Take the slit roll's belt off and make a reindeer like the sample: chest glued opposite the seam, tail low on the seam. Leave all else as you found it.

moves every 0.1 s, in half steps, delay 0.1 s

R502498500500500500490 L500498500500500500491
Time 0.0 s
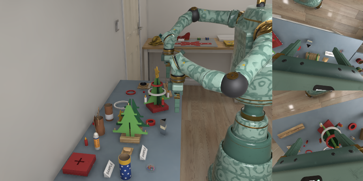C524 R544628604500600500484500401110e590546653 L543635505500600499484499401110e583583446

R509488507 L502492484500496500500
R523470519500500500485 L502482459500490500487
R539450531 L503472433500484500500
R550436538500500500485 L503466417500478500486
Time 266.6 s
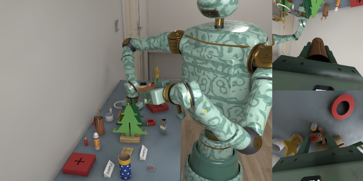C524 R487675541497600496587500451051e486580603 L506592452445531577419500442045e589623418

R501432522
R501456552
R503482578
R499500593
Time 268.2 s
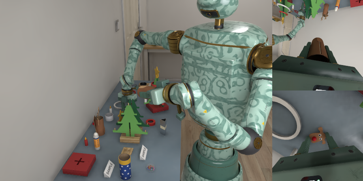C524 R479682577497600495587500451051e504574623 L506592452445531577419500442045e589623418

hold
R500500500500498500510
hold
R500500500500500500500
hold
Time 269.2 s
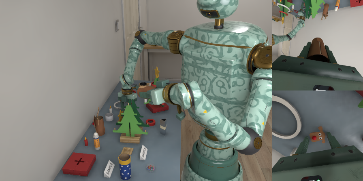C524 R478678577498600495588500452061e506573625 L506592452445531577419500442045e589623418

R498476500502454502497
R496484501502440502500
R496488501502436500500
R496490503504434499500
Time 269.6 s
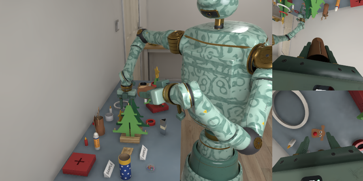C524 R478675577498600496599502483058e508572626 L506592452445531577419500442045e589623418

R494492503504434501496
R496492501502434500500
R494494501502434500500
R494496503502434500500
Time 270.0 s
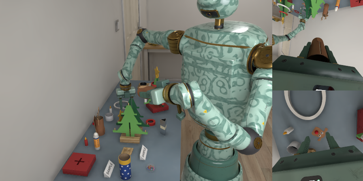C524 R477673577499600497595502531054e507571626 L506592452445531577419500442045e589623418

R496498503502434500496
R496498501502434500500
R496500501504436499500
R496500501502452500500
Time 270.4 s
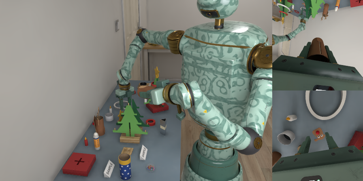C524 R476673578500600499566501575050e506571625 L506592452445531577419500442045e589623418

R498500502502466500500
R500498502500484500500
R500498500500494500500
hold
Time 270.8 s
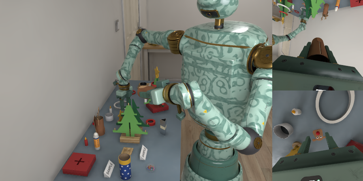C524 R475673578500600500554500584050e506572625 L506592452445531577419500442045e589623418

hold
hold
R500528500500492500497
R498554502500486500500
R498550502500488500500
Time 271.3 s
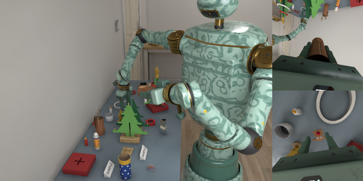C524 R475677578500600500550500586047e503573622 L506592452445531577419500442045e589623418

R500528502
hold
R502502500
hold
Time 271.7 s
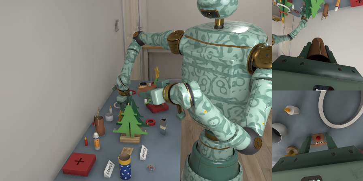C524 R475682578499600500547501588047e502574621 L506592452445531577419500442045e589623418

hold
hold
R500502500502500498496
hold
R500502502500500500496
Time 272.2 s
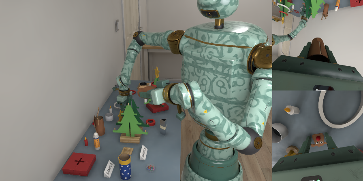C524 R475682578500600500548500588043e501575621 L506592452445531577419500442045e589623418

hold
R502502502502500500496
hold
hold
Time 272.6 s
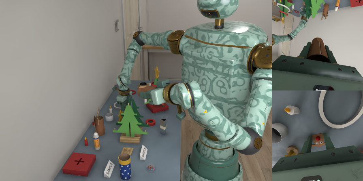C524 R475682578500600500548500588038e501575621 L506592452445531577419500442045e589623418

hold
R500484500500500500496
R500460498
R496428486500504500500
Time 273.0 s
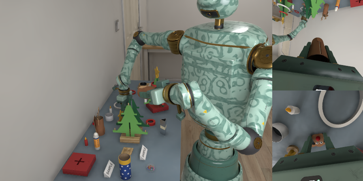C524 R475678578500600500548500588038e503573623 L506592452445531577419500442045e589623418

R492404475500508500500
R490392469500510500500
R490390469500510500500
R489392467500510498500
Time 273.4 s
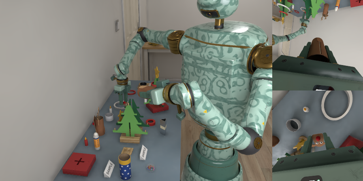C524 R473657572499600500553501585038e509569627 L506592452445531577419500442045e589623418

R489390465500510498500
R489390461500512500500
R488394457500512500500
R482400446500510500500
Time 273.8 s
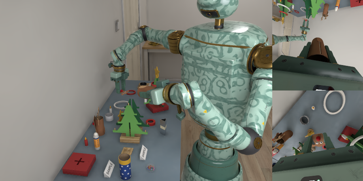C524 R471634565499600500559501581038e508568626 L506592452445531577419500442045e589623418

R479410434500510498500
R475422419500510500500
R471438407500510500500
R470456397500510500500e422500416
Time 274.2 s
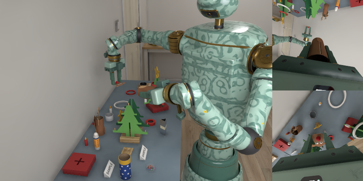C524 R465618549500600500565500576038e495569615 L506592452445531577419500442045e589623418

R469472393500510500500
R467486392500510502500
R467502392498512502500
R467518393498512502500
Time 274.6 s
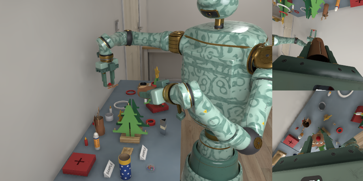C524 R458615527500600501570500571038e481569595 L506592452445531577419500442045e589623418

R469530395498510500500
R470544401498510500500
R471558407498510502500
R474572417498510502500
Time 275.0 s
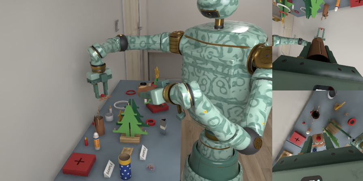C524 R452622508501600500575499566038e475571579 L506592452445531577419500442045e589623418

R478582426498510502500
R481592434498510502500
R484594442498508502500
R488576459498506502500
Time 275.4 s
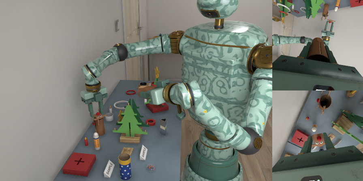C524 R448639493500600501579499561038e474580562 L506592452445531577419500442045e589623418

R492552475498506502500
R496526488
hold
hold
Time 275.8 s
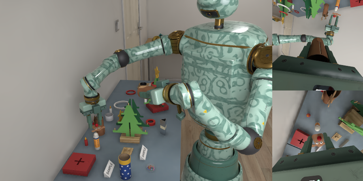C524 R446648488499600500581501558038e476586554 L506592452445531577419500442045e589623418

hold
R500500502
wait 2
R515506492500502500500
R532512481500504500500
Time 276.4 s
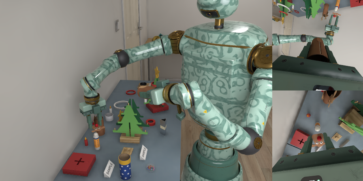C524 R447649487499600500582501558038e476587554 L506592452445531577419500442045e589623418

R545518472500504500500
R548524469500506500500
R547534471500506500500
R537544479500506500500
